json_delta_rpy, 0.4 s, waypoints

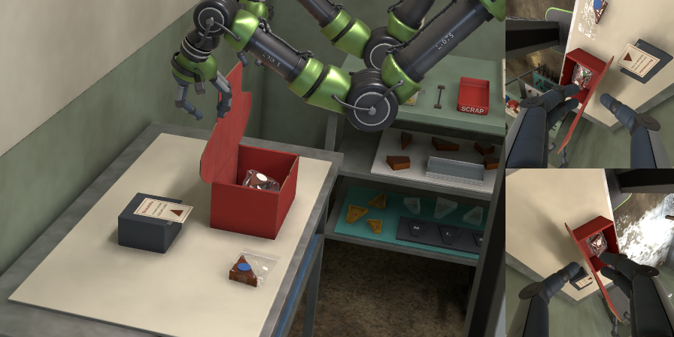R 560 -207 1181, -12 38 -92, -83 46 30, 30, tips 0 -24 145, 12 23 147, -12 23 147. L 633 138 1182, -26 -29 -92, 95 9 -30, 30, tips 0 24 145, 12 -23 146, -12 -23 146. Base. Camera 505 1720 1849, 2 -89 -45, -100 -5 6

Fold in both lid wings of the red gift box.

{"right": {"position": {"x": 9.2, "y": 14.5, "z": -56.9}, "rotation": {"roll": 0.1, "pitch": 0.0, "yaw": 0.0}, "grip": 0.23, "thumb": {"thumb_x": 0.0, "thumb_y": 0.7, "thumb_z": 0.0}, "index": {"index_x": 0.0, "index_y": 0.1, "index_z": -0.1}, "middle": {"middle_x": 0.0, "middle_y": -0.9, "middle_z": -0.6}}, "left": {"position": {"x": 2.5, "y": -14.5, "z": -58.7}, "grip": 0.23, "thumb": {"thumb_x": 0.0, "thumb_y": 0.2, "thumb_z": -0.1}, "index": {"index_x": 0.0, "index_y": -0.3, "index_z": -0.1}, "middle": {"middle_x": 0.0, "middle_y": 0.2, "middle_z": 0.1}}, "base": {"forward": -0.1, "left": -0.2, "turn_left": 0.0}}
